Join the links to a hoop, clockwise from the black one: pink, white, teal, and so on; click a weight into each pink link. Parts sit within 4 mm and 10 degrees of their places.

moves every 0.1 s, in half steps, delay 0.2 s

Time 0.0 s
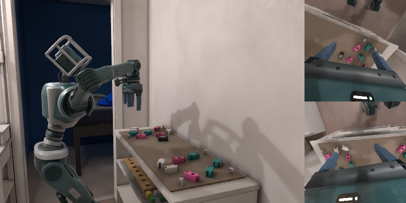C508 R478555556500600500452500588110e436515495 L462564640500600500453499588110e411519695

hold
B501498500
B502494501
B504489503
B506483504
B507478505
B509473507
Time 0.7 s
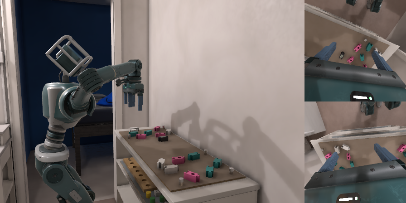C508 R481555554500600500452500588110e439515493 L464564638500600500453500588110e412519693

B510470508
B511467508
B512465508
B513464508
B513464509
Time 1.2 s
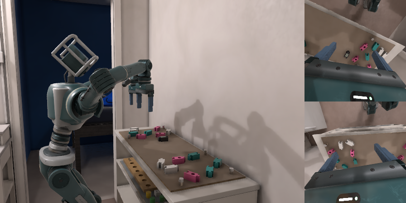C508 R494555546500600500450500586110e453515485 L475564630500600500450500587110e421519684

B512464509
B511466508
B511469507
B510472507
B508476506
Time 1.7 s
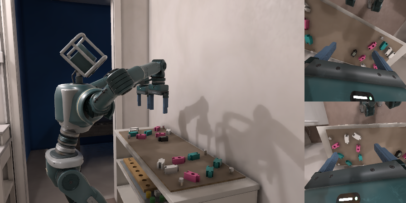C508 R511555536500600500447500585110e471515474 L489564619499600500448499585110e434519672

B506481504
B504487503
B502493502
hold
hold
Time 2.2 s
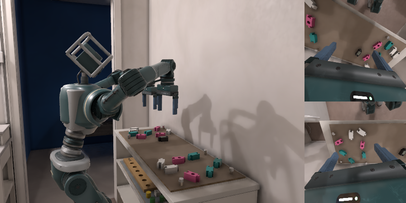C508 R520555531500600500446500584110e483515468 L497564614499600500446499584110e442519665

hold
hold
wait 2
R509506498500506500500
R526516496502516498500e515524497
R545530492505526497500e528548494
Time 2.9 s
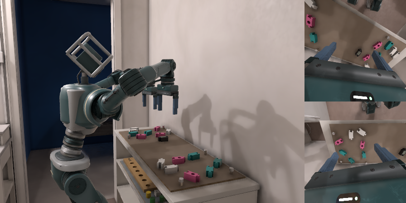C508 R520555532500600500445500584110e483515467 L497564614500600500446499584110e442519665

R560544487507538497500e533564491
R571560477507552497500e531576491
R575578468507562497500e527594490
R573594457506570499500e519604490
R566604445503574503500
